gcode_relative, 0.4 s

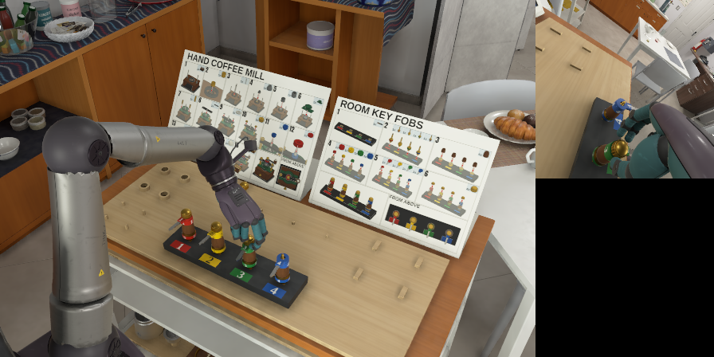R 479 27 947, -1 1 -100, -7 -100 -1, 29, tips 16 24 124, 24 68 125, 6 69 125, -10 40 62, -21 39 57. Base. Camera -104 -610 1783, 56 55 -61, 69 -72 -1

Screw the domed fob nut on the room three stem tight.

G91 G1 X-0.4 Y0.8 Z0.2 A-0.1 B-0.3 C47.0 S29.8
M100 (ring) 0.1 1.1 1.6
M100 (little) -0.2 0.0 1.0
